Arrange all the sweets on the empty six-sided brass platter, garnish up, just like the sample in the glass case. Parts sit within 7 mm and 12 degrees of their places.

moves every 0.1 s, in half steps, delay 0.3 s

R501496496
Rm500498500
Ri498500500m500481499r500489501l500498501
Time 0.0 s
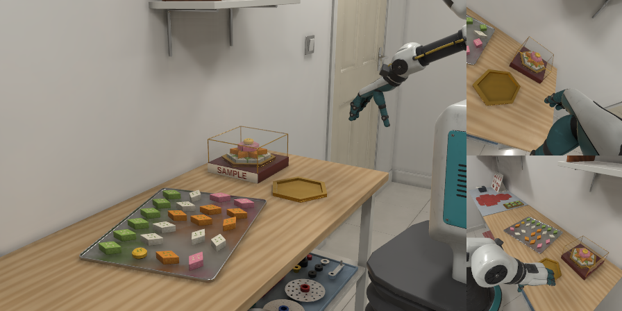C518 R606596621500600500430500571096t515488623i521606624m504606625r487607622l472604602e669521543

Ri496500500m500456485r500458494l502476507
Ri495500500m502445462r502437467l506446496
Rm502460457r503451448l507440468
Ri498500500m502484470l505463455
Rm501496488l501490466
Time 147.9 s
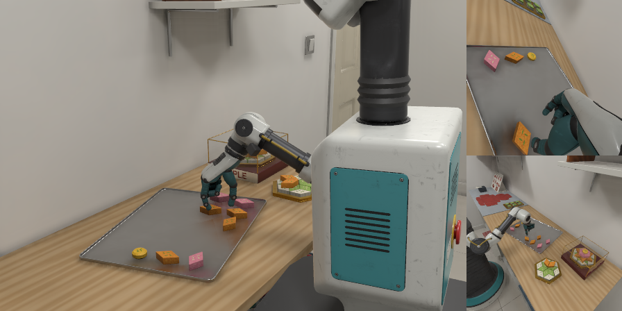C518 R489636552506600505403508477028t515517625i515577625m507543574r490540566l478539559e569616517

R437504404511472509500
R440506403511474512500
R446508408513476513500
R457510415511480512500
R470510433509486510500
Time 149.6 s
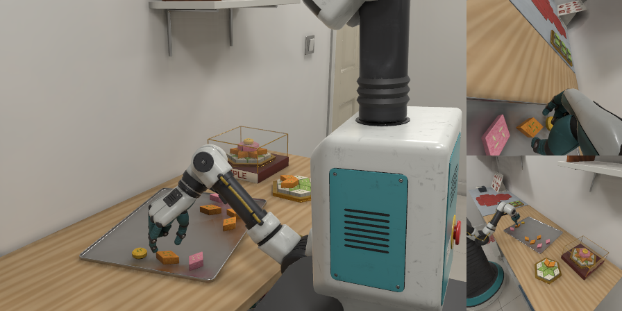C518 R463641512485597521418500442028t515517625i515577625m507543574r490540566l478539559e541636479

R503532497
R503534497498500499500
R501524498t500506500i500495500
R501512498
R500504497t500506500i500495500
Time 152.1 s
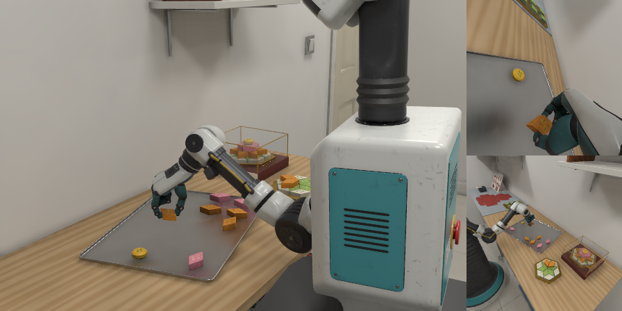C518 R461637553494597524403500475016t515526625i515569625m507545567r490542559l478541554e541622503

R555492593501526498500
R564492589502526501500
R570492584502524501500
R576494581502524501500
R578494575500524500500
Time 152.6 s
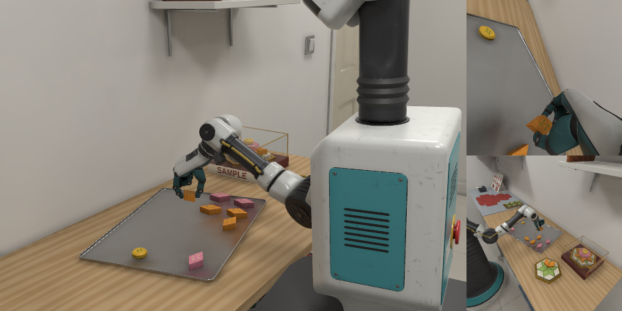C518 R475635580500597525400500500016t515526625i515569625m507545567r490542559l478541554e549614515

R582494571501522498500
R586494569501522498500
R590496564500522500500
R592496558502520501500
R598496558503520500500
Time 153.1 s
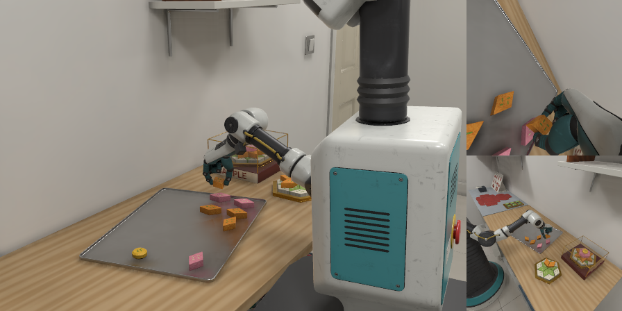C518 R498635602506597524403500523016t515526625i515569625m507545567r490542559l478541554e562607523

R597496552501520498500
R598498548500520500500
R601498545500520500500
R605498540502518501500
R603498536502518501500
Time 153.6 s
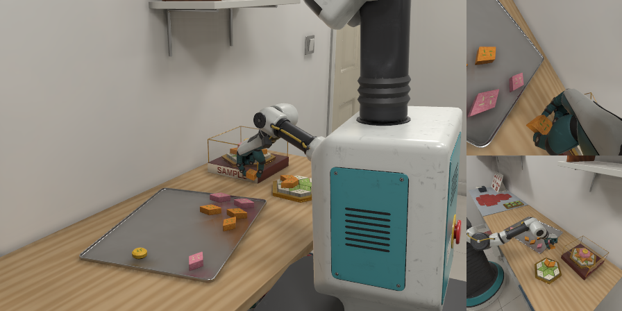C518 R524636618510597522409500541016t515526625i515569625m507545567r490542559l478541554e576599527

R598498529501516498500
R587500523501514498500
R570502516500512500500
R554502511500510500500
R529500503
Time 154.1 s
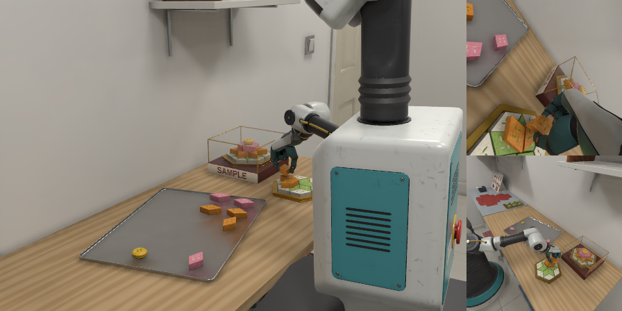C518 R548636627513597521415500553016t515526625i515569625m507545567r490542559l478541554e588591529

hold
hold
hold
hold
R502496494
R502494491
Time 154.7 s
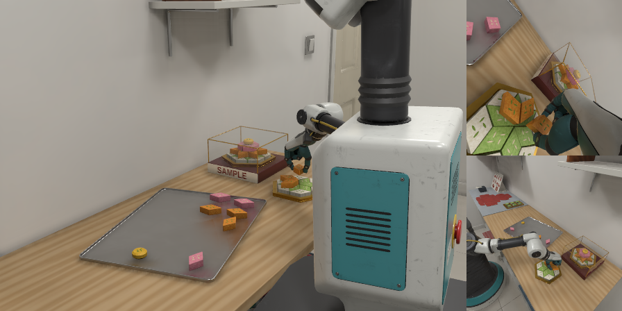C518 R555637629514597521417500556016t515526625i515569625m507545567r490542559l478541554e590589529

R502494491
hold
Rt500507498
hold
R499498494
R499508494499498502500
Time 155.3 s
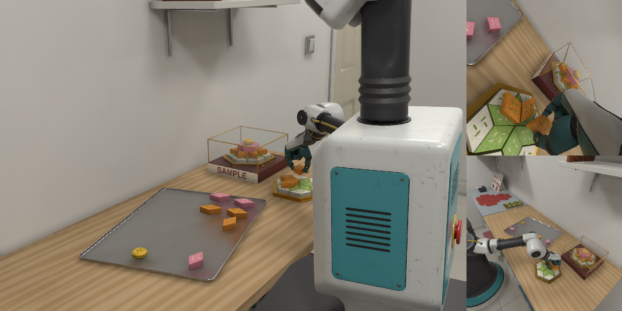C518 R555637628514597521417500556016t515526625i515569625m507545567r490542559l478541554e591589529

R499520492
R498524493
R499522494
R499512494502500501500
R502504494t500506499i501494499
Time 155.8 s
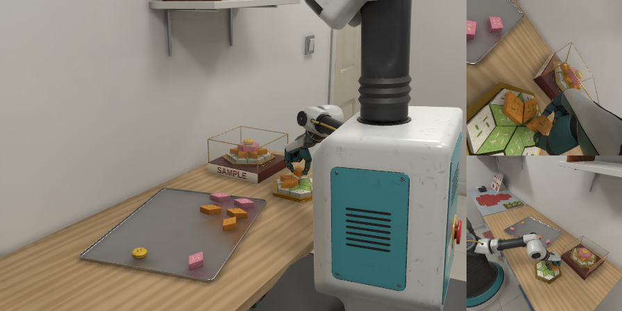C518 R554641628513597520417500556016t515526624i515569625m507545567r490542559l478541554e589591529

R502496494t500502500i500498500
R502494494t500499500i500501500
Rt500497500i500503500
Rt500496500i500504500
hold
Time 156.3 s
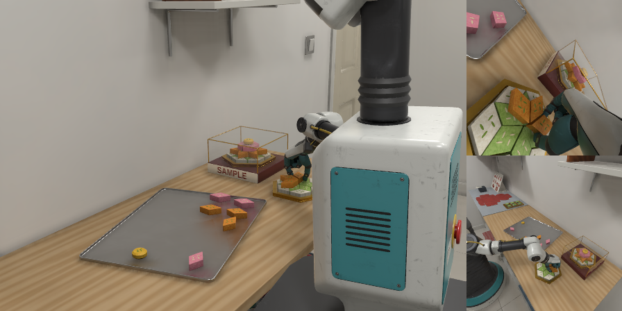C518 R554644628513597520417499555017t514525624i515570625m507545567r490542559l478541554e589592528

Rt500497500i500501500m500499503r500500502l500500502
R501492496m500499505
R499484494t501499500m499500505
R499474494m499500504r500500502l500500502
R502464494
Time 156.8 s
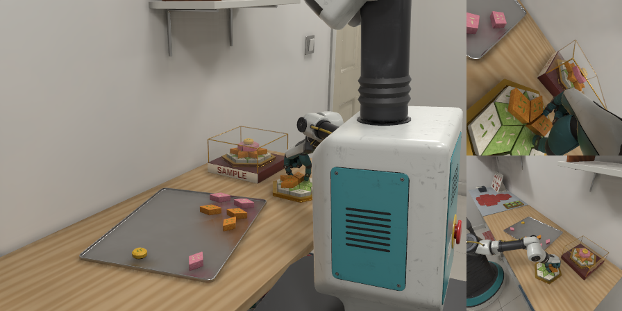C518 R554644628513597520417499556023t514521624i515573625m507544568r490542560l478541555e589592529

R498458490t500497500i500503500m500500502r500500502
R476466475497502500500r500500502l500500501
R452478458493504499500t500497500
R432488441491506498500i500501500l501499501
R421492429490506500500r500499501
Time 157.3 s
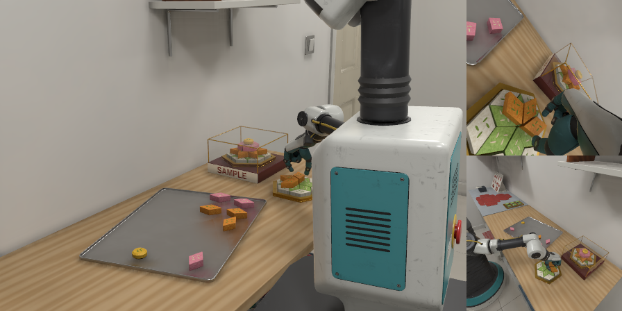C518 R554636628513597520417499556026t515519624i515575625m506544574r490542563l478541557e593588529

R419494422490508500500
R422496419490510500500r500499501l500499501
R423496418492510501500
R427500416493512502500
R429500413494514501500l501500501
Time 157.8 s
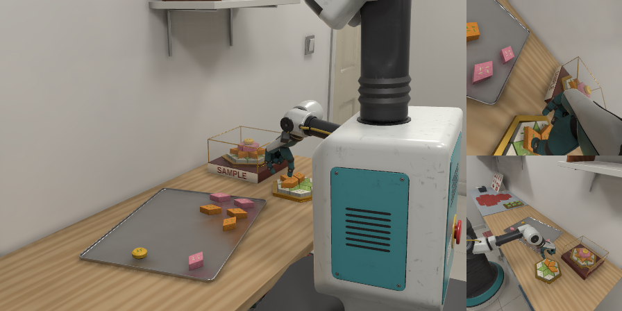C518 R534635611515598512421505561028t515517624i515577625m506544574r490541565l478540558e595592527

R431502411495516503500
R433502408496518505500
R439502408498518506500
R441504405498522509500
R447508404497524510500
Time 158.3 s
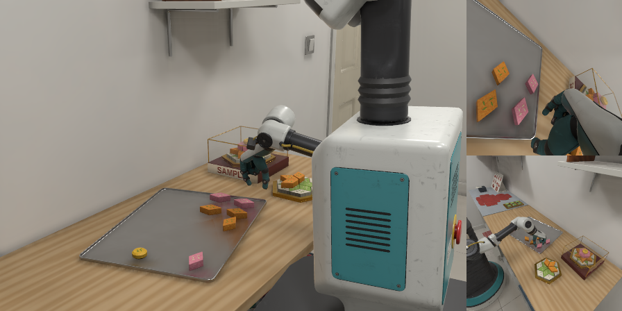C518 R515636588514599504429507570028t515517624i515577625m506544574r490540566l479539560e588606521

R459510409498524512500
R468510416500524513500
R480512434498520512500
R488512451498516509500
R495506475
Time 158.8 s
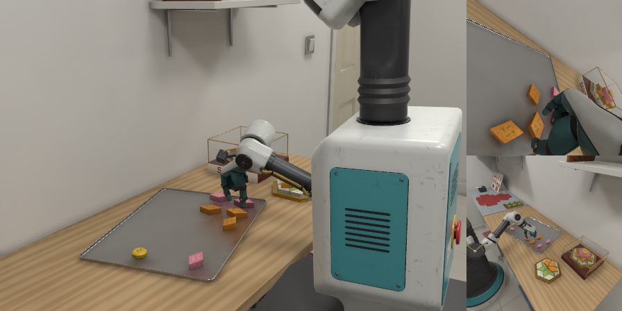C518 R501638562504600501447501585028t515517624i515577625m506544574r490540566l479539560e576626507

hold
R501498498500500500500
hold
hold
hold
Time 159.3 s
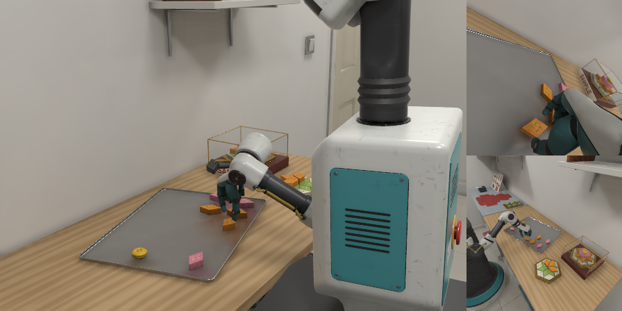C518 R499641555500600500453500588028t515517624i515577625m506544574r490540566l479539560e573630500

R500496497
R498496499
hold
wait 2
R500514500
R500532500
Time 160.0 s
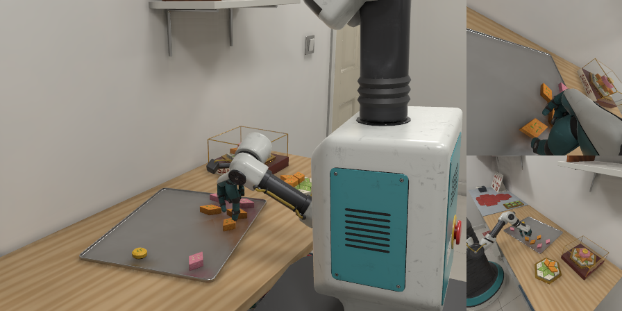C518 R499641555500600500453500588028t515517624i515577625m506544574r490540566l479539560e573630501

R500534497
R500524497t500505500i500495500
R500512497
R500504497t500505500i500495500
Rt500504500i500495500
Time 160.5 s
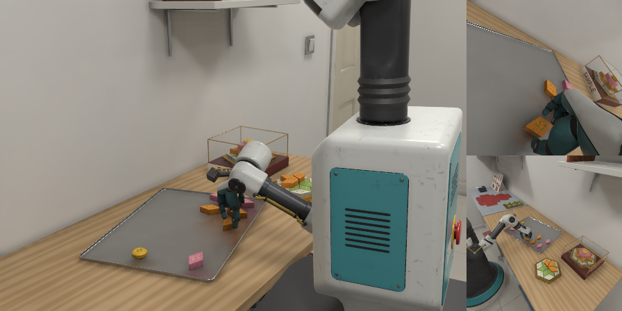C518 R499647556500600500453500588027t515518624i515576625m506544574r490540566l479539560e574632498

Rt500504500i500495500
Rt500504500i500495500
Rt500501500i500498500
Rt500504499i500494499m500500499r500500499l500500499
R501488498t500505498m500500497r500500497l500500497
R501478498t500507498i500492498
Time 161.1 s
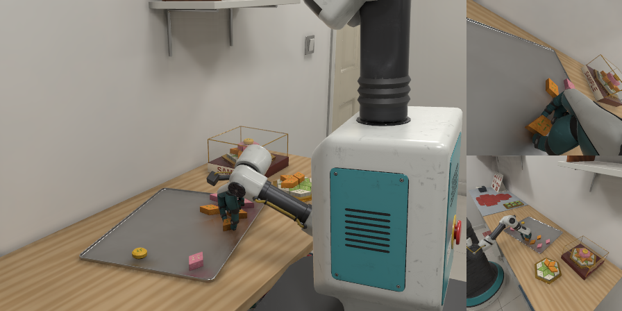C518 R499648556500600500453500588018t515524625i515569626m506544574r490540566l479539560e574633497

R498464499i501493498m500500497r500500497l501500497
R497456503500502500500m500500497r500500497
R490460528500506500500m500500497l500500498
R483470558501510498500m500500497r500501498l500501498
R482478587501514498500
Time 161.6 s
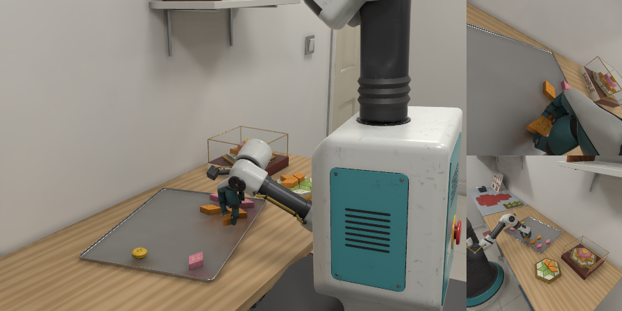C518 R498641557500600500454500589017t515524624i515567625m506544569r490540561l479539556e573631500

R490480603500518500500
R506482609500522500500
R524484606503522500500
R543486601503522500500
R557488594503520500500
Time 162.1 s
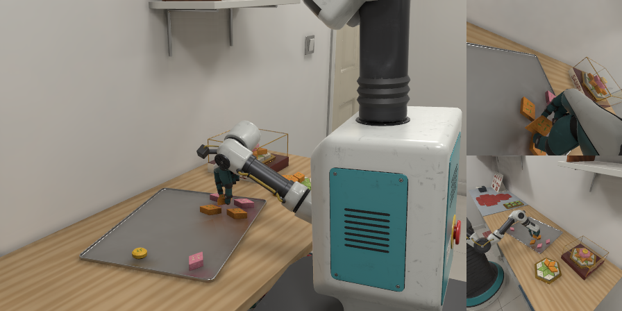C518 R497637582500600499468501595017t515524624i515567625m506544567r490541560l479540554e561622510

R573488587503520500500
R584490577503520500500
R590492567503520500500
R598494561501518498500
R604496550500516500500
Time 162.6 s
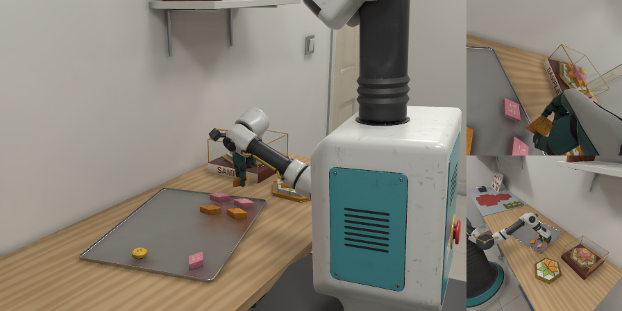C518 R512635604501600500484501599017t515524624i515567625m506544567r490541560l479540554e564611520

R606496541502516501500
R610496537503516500500
R608498530501514498500
R600500523500512500500
R592502517500510500500
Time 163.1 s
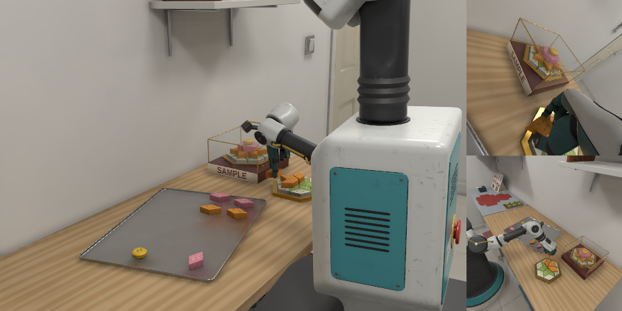C518 R539635618501600500500500600017t515524624i515567625m506544567r490541560l479540554e581602525

R576502511500508500500
R557502506500506500500
R530500501500504500500
hold
R499496494
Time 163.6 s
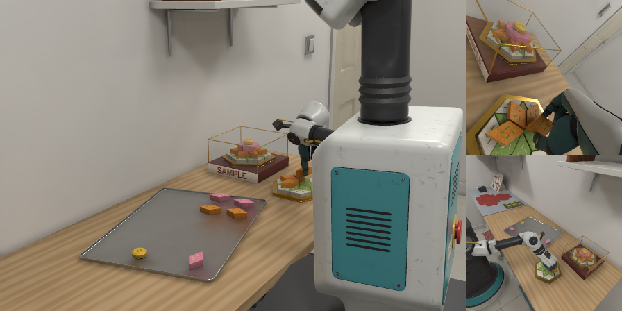C518 R561637624501600500508500600017t515524624i515567625m506544567r490541560l479540554e597590527

hold
hold
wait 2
R502496494
Rt501506500m500500499r500501499l500500499
R502494494
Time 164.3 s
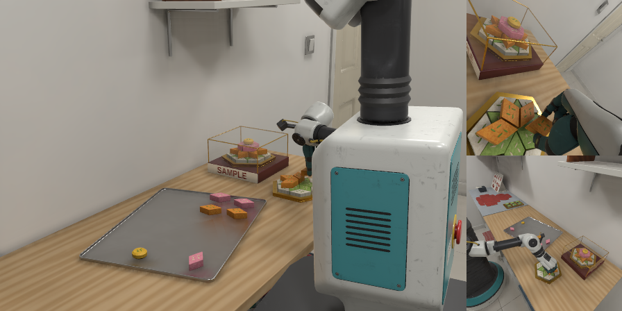C518 R562637624501600500509500600017t515524624i515567625m506544567r490541560l479540554e598589527

hold
hold
hold
R501508496
R501522498
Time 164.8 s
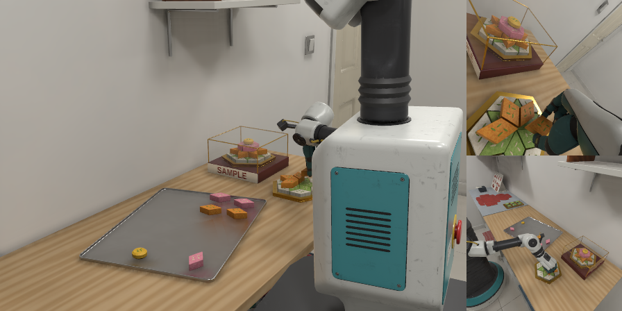C518 R562637624501600499509500600017t515524625i515567625m506544566r490542559l478540553e599589527

R500526497
R498520496
R499512494
R501504496t501505499i500496499
Rt500502500i500499500
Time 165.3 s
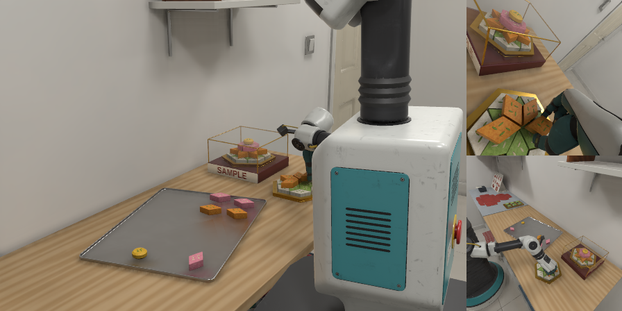C518 R562643624501600499509501600017t515524625i515567625m506544566r490542559l478540553e596593526

Rt500499500i500501500
Rt500497500i500503500
Rt500495500i500505500
hold
Rm500500503r500500502l500500502
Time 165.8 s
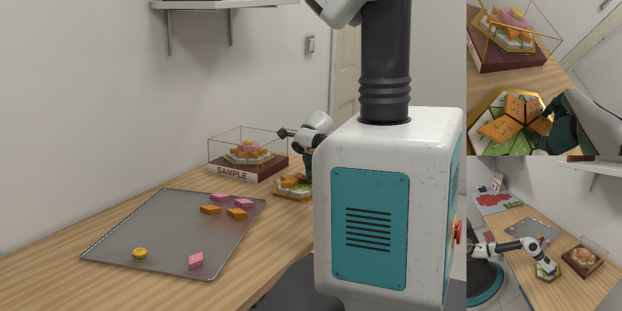C518 R562643624501600500509500600019t515522625i515569625m506544566r490542559l478540553e596594525

R501492496t500500499m500500506r500500503l500500503
R501484496m500500506r500500504l500500503
R501474496m500500505r500500502
R501464496m500500502r500500502l500500502
R496458492t500497500i500503500m500500502r500500502
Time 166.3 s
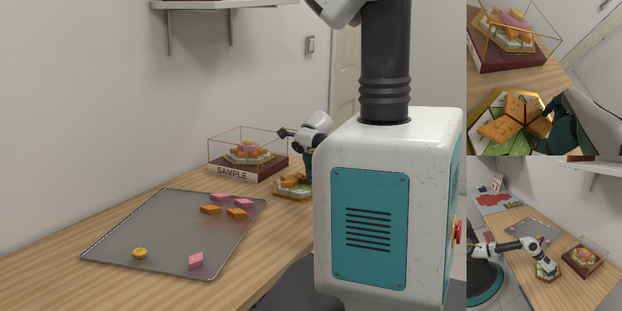C518 R562642624501600499509500600024t515519624i515574625m506544571r490542562l478540556e596593526

R478466476498498499500m500500501
R454478459498494499500r500499501l500500501
R434488442497492497500r500499501
R424492432497492497500l501499501
R418496429498490499500r500499501l501499501
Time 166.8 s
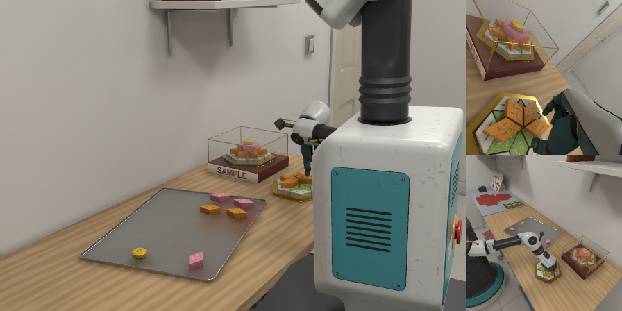C518 R555635619502600499506501600028t515517624i515576625m506543574r490541565l478540558e600588527

R420498431498490499500
R419500428498492499500
R419500428500492500500
R419504428500492500500
R421506426502494501500
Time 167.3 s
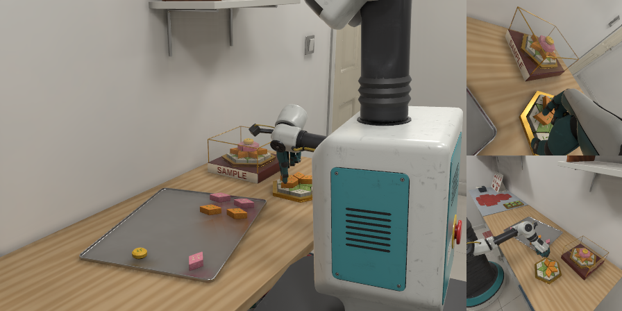C518 R536635602504600498499502600029t515517624i515577625m506543574r490540566l479539559e595598524

R421506426500494503500
R424508426500494503500
R431510430502496504500
R440512437
R456510450502498501500
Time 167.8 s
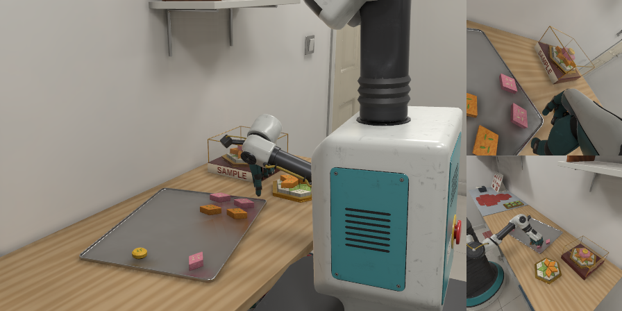C518 R513637581502600499493501600029t515517624i515577625m506543574r490540566l479539559e577618514

R468510463502498501500
R484506479
hold
R500496497
hold
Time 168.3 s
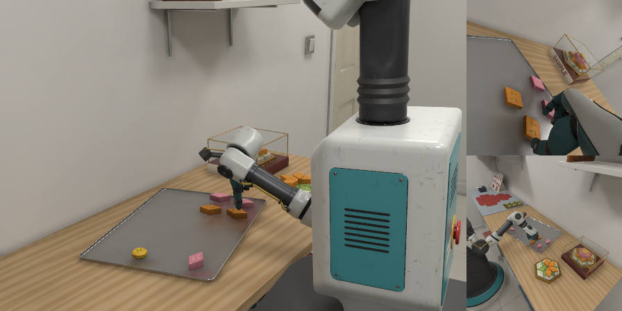C518 R504640572500600501492499600029t515517624i515577625m506543574r490540566l479539559e565628504

R500500497
R501514498499500502500
R501530498
R501532498
R500524497t500505500i500495500
R500512497
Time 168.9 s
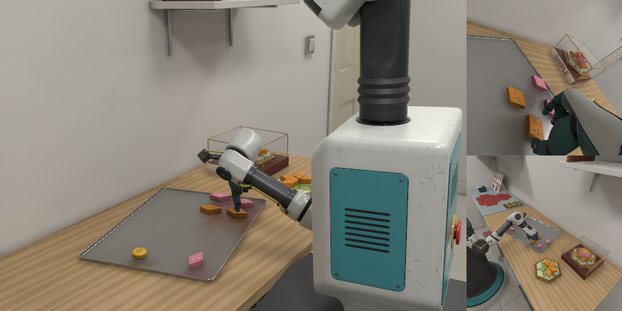C518 R504643572500600500492500600029t515517624i515577625m506543574r490540566l479539559e566628503

Ri500495500
R501498498t500504500i500495500
Ri500495500
Rt500503500i500495500
Rt500504500i500499500
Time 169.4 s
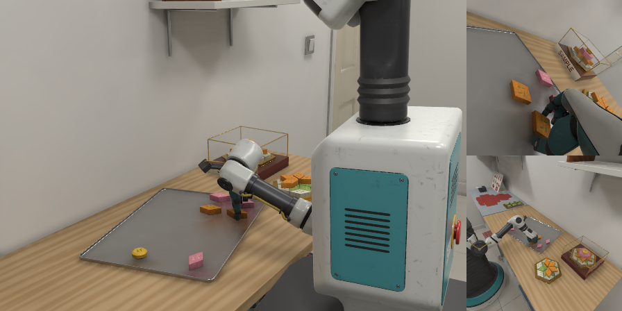C518 R504648572500600500492500600021t515522624i515571626m506543574r490540566l479539559e566629502

Rt500503500i500496499m500500499
Rt500505499i500494498m500500497r500500497l500500498
Rt500504499i501493498
R500496500t500506499i501493499m500500497r500500497l501500497
Rm500500497r500500497
Rm500500497l500500498
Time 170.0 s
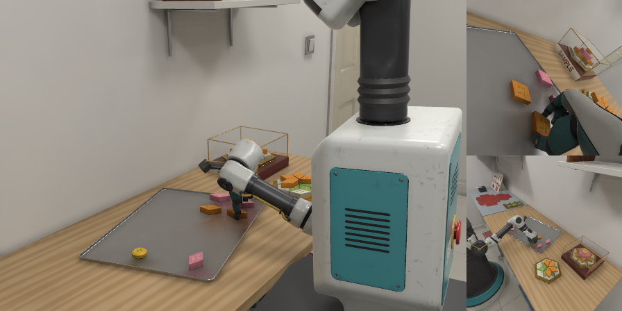C518 R504648572500600500492500600017t515523624i515567625m506544572r490540564l479539558e566629502

Rm500500497r500501498l500501498
hold
R500492497
R500484497m500501499r499501498l500500499
R500470497
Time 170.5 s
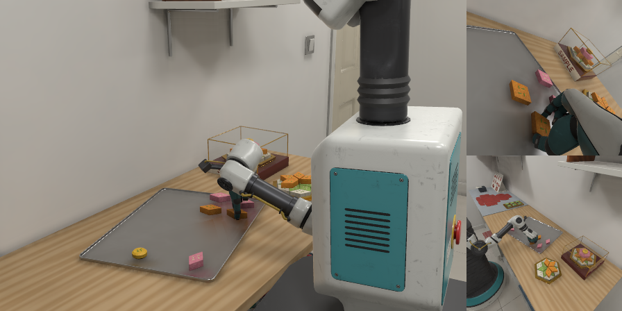C518 R504648572500600500492500600017t515523624i515567626m507544568r490540561l479540555e566629502

R500458497
R510456503500506500500
R524466515500516500500
R538476526500524500500
R547480534500532500500
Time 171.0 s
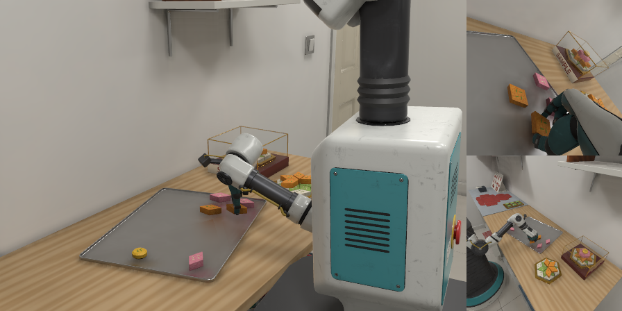C518 R504641573499600500493500600017t515523624i515567626m507545566r490541559l478540554e565627505

R553482536500536500500
R552484538502538501500
R553486536503538500500
R555488538501538498500
R552490538501536498500
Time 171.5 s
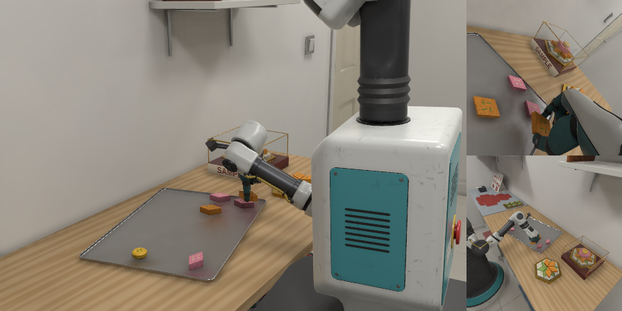C518 R515637581499600500518500598017t515523624i515567626m507545566r490541559l478540554e570621512

R552490538501536498500
R553490536500536500500
R555492538502538501500
R552494538503538500500
R552494538501536498500
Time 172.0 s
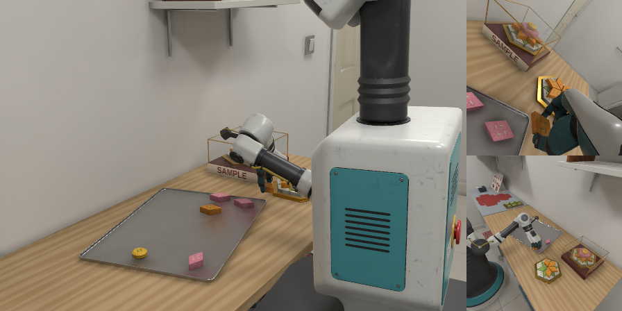C518 R529635592500600501550499586017t515523624i515567626m507545566r490541559l478540554e571615517

R553494536501536498500
R555496538501538498500
R552500535501536498500
R546500533501532498500
R538502526503526500500
